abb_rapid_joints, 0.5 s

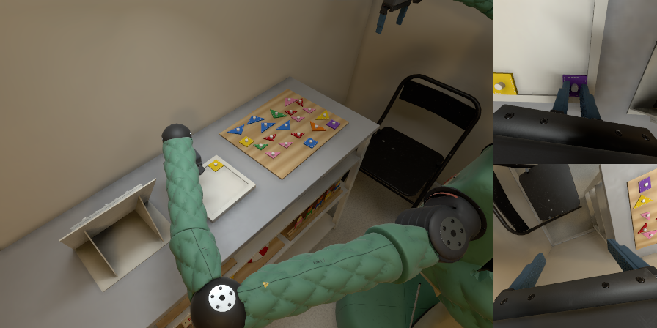R joints 120 55 -92 103 -68 108 -129, 698 -323 307, 0 0 -100, 0 100 0, 110. L joints 124 78 -122 102 97 -89 21, 685 611 35, 0 -1 -100, 2 100 -1, 19. Torso joints 456. Camera 5 847 912, 54 -38 -75, -58 -81 -1
T_ROB_R: MoveAbsJ [119.8,55.4,-91.8,102.8,-68.1,107.9,-129.5], vmax, fine, tool0;
T_ROB_R: g_MoveTo 110.0;
T_ROB_L: MoveAbsJ [123.8,77.9,-122.3,102.1,96.9,-89.2,21.0], vmax, fine, tool0;
T_ROB_L: g_MoveTo 18.8;
Set_torso [456.1];

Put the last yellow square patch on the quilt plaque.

T_ROB_L: MoveAbsJ [125.2,77.5,-121.5,102.2,97.3,-91.1,21.5], vmax, fine, tool0;
